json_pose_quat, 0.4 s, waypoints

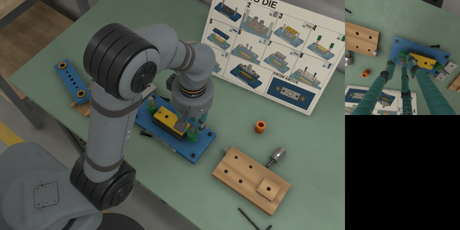R 469 -117 115, 0 0 -100, -86 51 -1, 35. Camera 111 -365 970, 36 32 -88, 61 -79 -4
{"arm": {"position": [0.469, -0.117, 0.115], "rotation": [0.001, -0.497, 0.868, -0.002], "gripper": 0.035}}

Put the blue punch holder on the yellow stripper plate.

{"arm": {"position": [0.469, -0.116, 0.128], "rotation": [-0.001, -0.497, 0.868, -0.001]}}
